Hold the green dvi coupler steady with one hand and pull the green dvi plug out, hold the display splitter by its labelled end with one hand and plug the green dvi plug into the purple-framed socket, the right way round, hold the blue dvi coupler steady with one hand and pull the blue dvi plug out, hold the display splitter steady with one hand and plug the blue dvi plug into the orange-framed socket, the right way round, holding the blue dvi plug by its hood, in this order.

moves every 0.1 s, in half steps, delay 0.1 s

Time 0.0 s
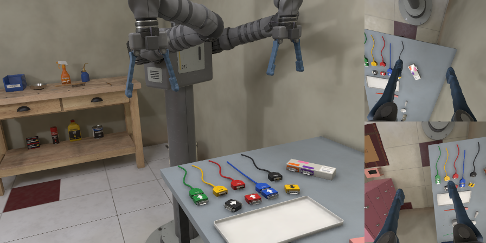C517 R477543466500600500593500536124e526498531 L597545538500600500593500536124e618498617

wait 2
R494504503503500504500
R487508506505498507500
R477512508508496513500
R467516511511496519500
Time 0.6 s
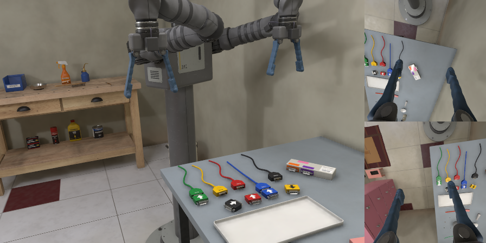C517 R475544467497600502593502537124e526499530 L597545538500600500593500536124e618498617

R458520517516494526500
R447522520521492533500
R437520522526490538500
R427516524529488544500
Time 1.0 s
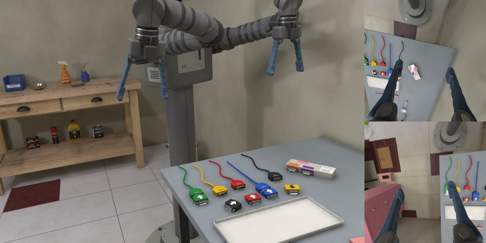C517 R467547470480597512590514541124e526504529 L597545538500600500593500536124e618498617

R419508525532486548500
R415498525537484553500e496556490
R412486522541482558500e495560491
R411472514547480566500e493570491
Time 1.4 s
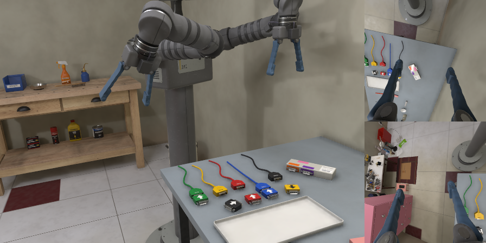C517 R452548474450582528579530554124e526513527 L597545538500600500593500536124e618498617

R414458505551478569500e491580491
R422442492556476572500e487586494
R436428478563474577500e481592497
R453416459569472580500e477600497
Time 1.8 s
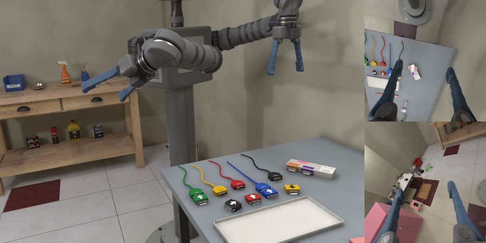C517 R437540475417541538554538575124e524526525 L597545538500600500593500536124e618498617

R473408442574474584500e470606501
R493406426576478585500e460610500
R514406419578486587500
R534406418576496587500
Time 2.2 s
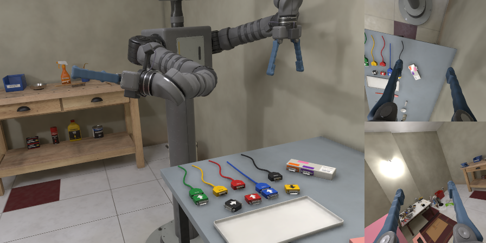C517 R432523464407477529525519595124e518544524 L597545538500600500593500536124e618498617

R549406426574508588500e421612500
R565404439567522589500e405612499
R584406456557538590500e387608500
R609412473543548594500e370600500
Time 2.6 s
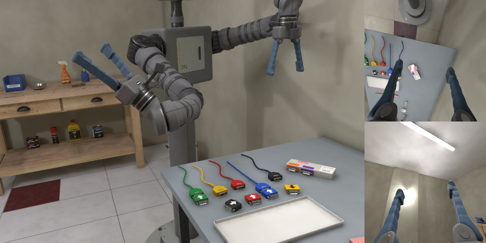C517 R442506451437424512530490595124e505563524 L597545538500600500593500536124e618499617

R638432489531556596500e359590504
R666462498520558600500e349580507
R693500504508560602500e344564512
R710540512496560602500e342548513
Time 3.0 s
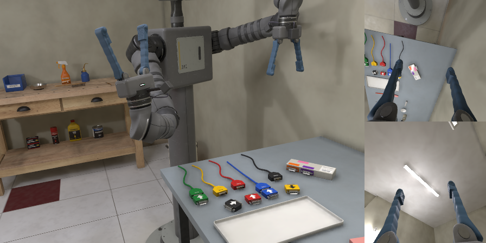C517 R467495449495400508564502576124e482580524 L597545538500600500593500536124e618499617

R719576518484562602500e344528510
R718604525471562600500e349506503
R709626530457562598500e358486496
R692644535440562592500e366466486
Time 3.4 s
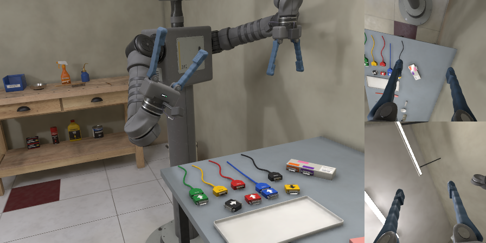C517 R507508452556418507572553544124e455586525 L597545538500600500593500536124e618499617

R670660540423558589500e376450481
R642676541410552585500e383436478
R608696542402542582500e391428477
R572712545395532579500e400420479
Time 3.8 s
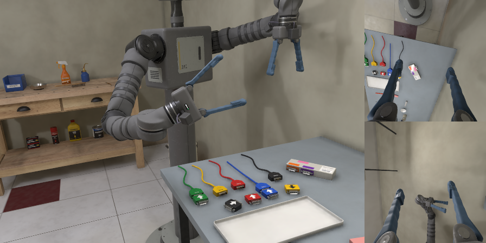C517 R537538459593463509538591485124e434579523 L597545538500600500593500536124e618498617

R540712548392516574500e412416479
R514696552391500566500e431414474
R502660552393484555500e455416469
R500612553400470544500e480420465
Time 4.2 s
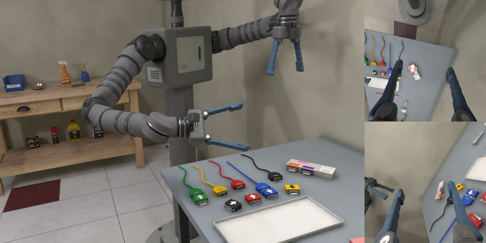C517 R544575468599511508498566425124e418566519 L597545538500600500593500536124e618498617

R507562545410460532500e502430459
R514524536423456524500e518440459
R516500528434456518500e526446461
R513490520442458515500e527450465
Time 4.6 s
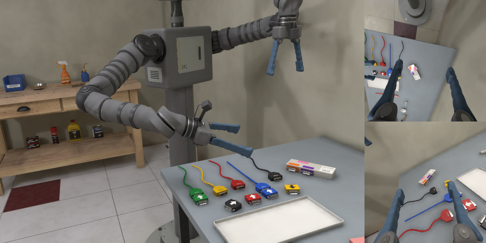C517 R546586476592536517511516402124e417553512 L597545538500600500593500536124e618498617

R508486515445460513500e526452470
R503490508447460512500e524452472
R494494503448462514500e520452475
R485502496446462517500e519452479
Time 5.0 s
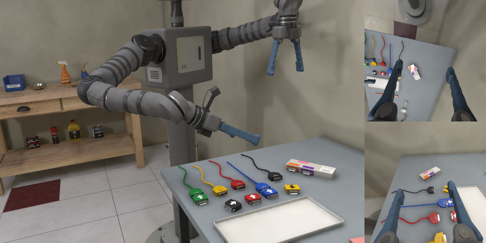C517 R547584478583550524536483408124e421545507 L597545538500600500593500536124e618498617

R476514492443460521500e515454481
R467526485441458523500e516456483
R458536478440456528500e512458486
R447542470438454532500e510458488
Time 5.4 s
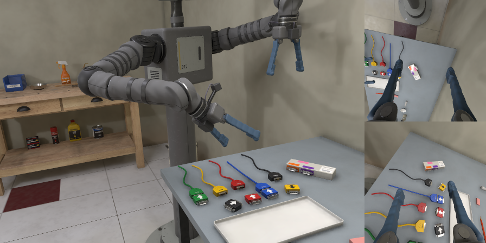C517 R542587476570568521561459432124e424536503 L597545538500600500593500536124e618498617

R437546461437454536500e509462491
R432544456439454538500e507464493
R432540452445456537500e507468493
R433532450449460536500e505472495
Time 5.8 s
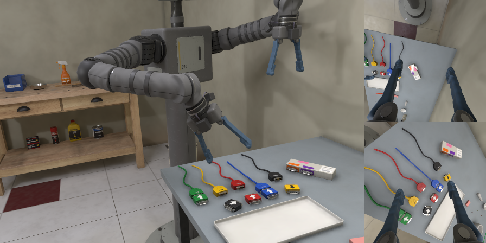C517 R531596469549587508585455471124e425529502 L597545538500600500593500536124e618498617

R437524447455464533500e505474495
R439516449459466533500
R444510452464470532500
R450506455468472529500
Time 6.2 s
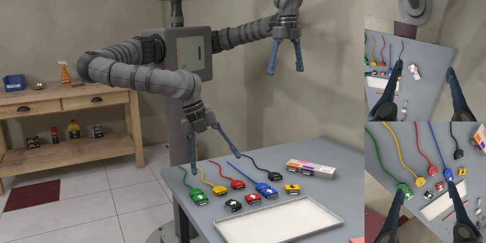C517 R520600460530595491595470504124e426524501 L597545538500600500593500536124e618498617

R455502458472476527500
R460500462475480524500e502482498
R464498467479482521500e502482498
R471496472482486517500e502484500
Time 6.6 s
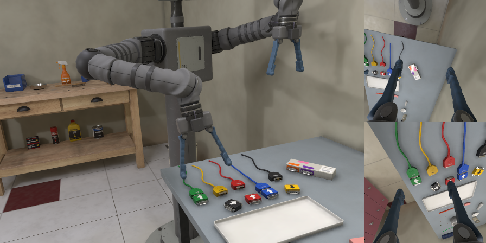C517 R512600452517596477597488522124e426522501 L597545538500600500593500536124e618498617

R476496477486488514500
R483496482490492512500
R488496488493494507500
hold
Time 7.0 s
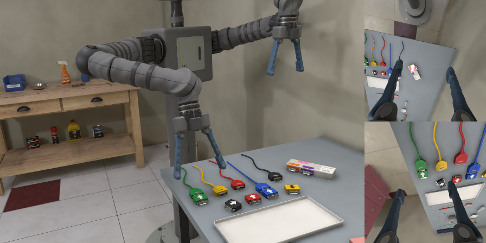C517 R508599448511595470595498530124e426520501 L597545538500600500593500536124e618498617

R497498496498498502500
hold
R500500500
hold
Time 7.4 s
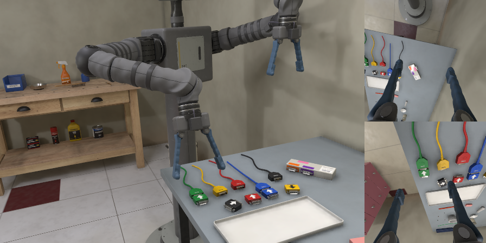C517 R507599447510595469595500531124e426519501 L597545538500600500593500536124e618498617

hold
R500516500504500501460 L487506480495506497496
R500532500509500503460 L471512458493512491490
R500544500513500504460 L449522433487518484500
R500546502513500504500 L438528417483522480484
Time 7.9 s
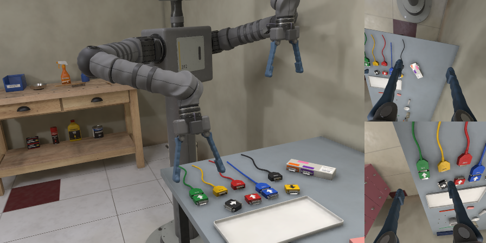C517 R507603447509596473595500531122e427520500 L594546533503600497595498532122e617499615

R500546500513500504460 L433530407478526477500
R500546500513500504460 L433530407478528475494e448546439
R500548500510500502500 L439532418476528475500
R500550502506500501500 L444532430476530475495
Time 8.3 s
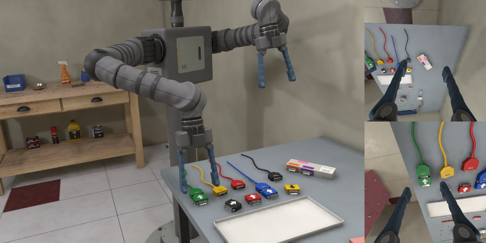C517 R507611447506598481595500531084e432523499 L582552517516597484598487517102e607505603

R500550502 L455532442476530475500
R500544500 L460532450476530473495
R500528500 L463532459476530475500
R500512500500500500460 L466532465476530475495
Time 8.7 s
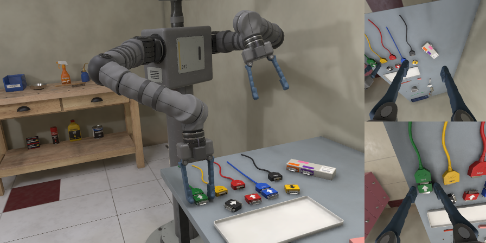C517 R507620448506598483595500531049e436526498 L574558506527590467596472501092e602513597

R500502500500500500460 L469532468476530475500
R500500500500500500461 L471532472476530475495
L474532474478530475500
L474532476478528475496
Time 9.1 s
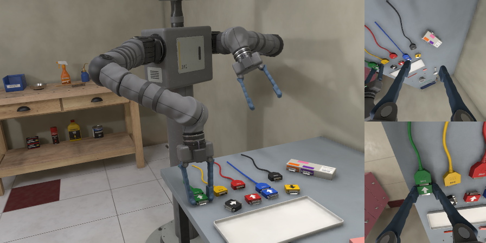C517 R507621448506598483595500531038e436527498 L569564501532580449589457489082e601522597

L474530478478528475500
L475530482476530475495
L477530483476530475500
L477532485478530475496
